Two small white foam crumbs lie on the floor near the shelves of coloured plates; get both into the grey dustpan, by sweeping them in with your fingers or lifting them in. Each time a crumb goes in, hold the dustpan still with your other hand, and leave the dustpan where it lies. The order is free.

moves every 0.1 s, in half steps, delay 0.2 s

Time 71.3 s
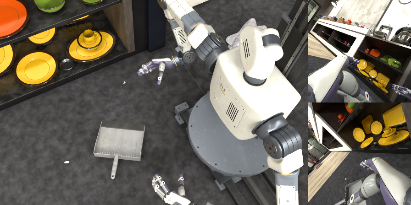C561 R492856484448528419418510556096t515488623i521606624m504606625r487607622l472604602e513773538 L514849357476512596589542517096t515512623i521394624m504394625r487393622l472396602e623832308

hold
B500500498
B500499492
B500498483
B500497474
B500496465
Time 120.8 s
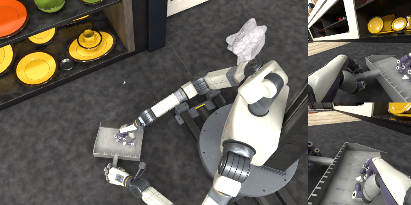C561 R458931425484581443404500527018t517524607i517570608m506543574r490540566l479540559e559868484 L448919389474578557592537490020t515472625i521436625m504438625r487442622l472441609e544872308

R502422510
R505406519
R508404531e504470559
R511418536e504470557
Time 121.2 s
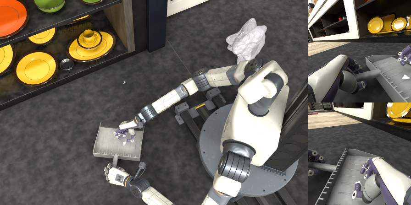C561 R459919427484581443404500527018t517524607i517570608m506543574r490540566l479540559e560867488 L448919389474578557592538490020t515472625i521436625m504438625r487442622l472441609e544872308

R510438533e505474546
R507462521
R503480512
hold
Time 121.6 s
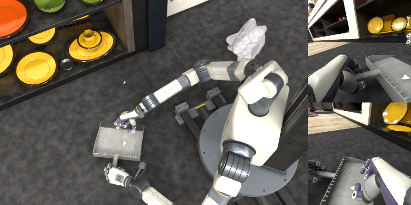C561 R461904433484581444404500527018t517524607i517570608m506543574r490540566l479540559e562862499 L448919389474578557592537490020t515472625i521436625m504438625r487442622l472441609e544872308

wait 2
Lt500496499i500502499m500501500r500501500
Lt501500500i500501500m500501500r500501500
Lt500502500i500498500m500498500r500498500l500498500
Lt500504500i500496500m500495500r500496500l500495500
Lt500510500i500489500m500488500r500488500l500486500
Lt500512499i500488500m500486500r500484500l500482500
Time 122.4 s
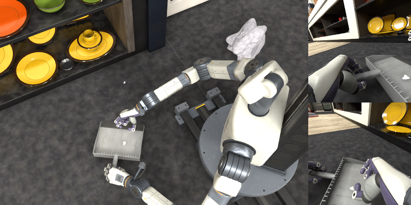C561 R461903434484581443404500527018t517524607i517570608m506543574r490540566l479540559e562861501 L448919389474578557592538490023t515474625i521434626m504438625r487441622l472440609e544872308

Lt500508499i500492500
Lt500503500r500491499l501492499
hold
Lt500499500
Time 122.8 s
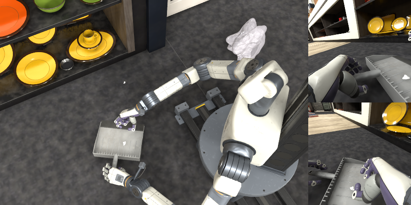C561 R461903434484581443404500527018t517524607i517570608m506543574r490540566l479540559e562861501 L448919389474578557592538490047t515485624i521423625m504423625r487425622l472422610e545872308

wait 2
L501492496
L505478488
L509458479
L513442470
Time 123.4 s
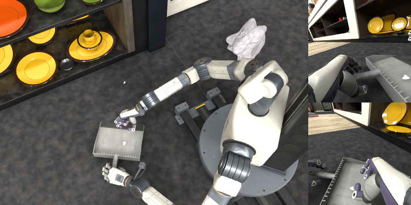C561 R461903434484581443404500527018t517524607i517570608m506543574r490540566l479540559e562861501 L448919389474578557592538490046t515484624i521423625m504423625r487422621l473420609e545872308

L514432466
L514428466
L513434470
L512446474
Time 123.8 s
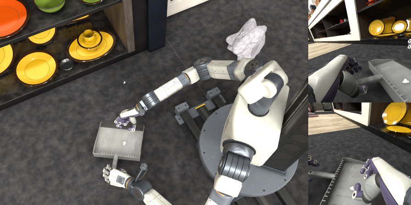C561 R461903434484581443404500527018t517524607i517570608m506543574r490540566l479540559e562861501 L450909384474578557592538490046t515484624i521423625m504423625r487422621l473420609e546867300

L508466484
L504484491
hold
hold
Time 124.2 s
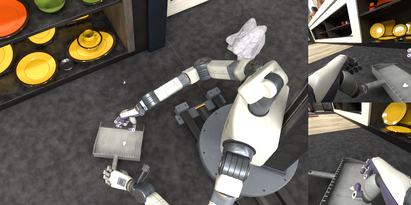C561 R461903434484581443404500527018t517524607i517570608m506543574r490540566l479540559e562861501 L453898379474578557592538490046t515484624i521423625m504423625r487422621l473420609e547860292

hold
R498500500 L498500500 B501500497
B502499489
B503497477
B504496464
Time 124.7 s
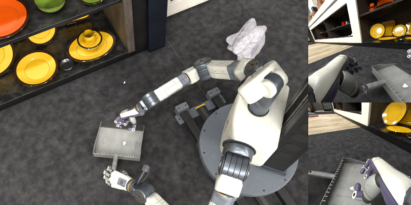C561 R461903434484581443404500527018t517524607i517570608m506543574r490540566l479540559e562861501 L453897379474578557592538490046t515484624i521423625m504423625r487422621l473420609e547859292

B506495453
B508494443
B510493434
B512492426
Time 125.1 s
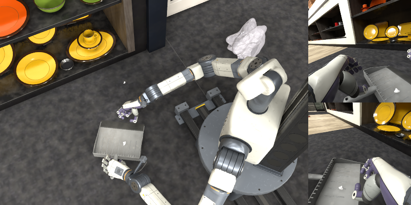C561 R463903450479581445407500536018t517524607i517570608m506543574r490540566l479540559e570861506 L450897395480578559591538482046t515484624i521423625m504423625r487422621l473420609e536859300

B513492421
B513493420
B513494418
B514494420
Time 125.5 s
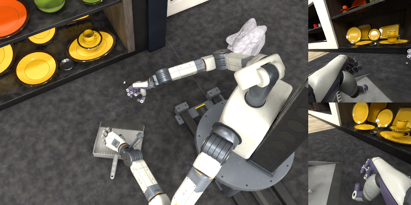C561 R473903483468581451416500554018t517524607i517570608m506543574r490540566l479540559e590861516 L449897432492578562585538464046t515484624i521423625m504423625r487422621l473420609e514859321

B514495423
B513497428
B511498435
B510498443
